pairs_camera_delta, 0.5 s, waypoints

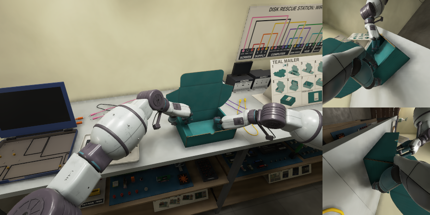R 322 73 845, -9 -2 100, -98 19 -8, 3, tips 21 42 154, 30 65 153, 5 65 155. L 96 73 794, 10 49 86, -97 23 -2, 31, tips 20 -33 154, 31 -87 156, 6 -80 154. Base. Camera 586, -2 -81 -58

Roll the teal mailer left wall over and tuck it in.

R: position x=+1 y=+12 z=+14 rotation rx=+2.9 ry=-0.3 rz=+0.3 grip=-3 thumb thumb_x=+4 thumb_y=+38 thumb_z=-15 index index_x=-1 index_y=-17 index_z=-8 middle middle_x=+1 middle_y=-11 middle_z=-6 | L: position x=+0 y=+9 z=+10 rotation rx=+2.4 ry=-10.1 rz=+5.7 grip=-7 thumb thumb_x=+0 thumb_y=-2 thumb_z=+0 index index_x=+0 index_y=+5 index_z=+0 middle middle_x=+0 middle_y=+5 middle_z=-1 | base forward=+0 left=+0 turn_left=+0.0
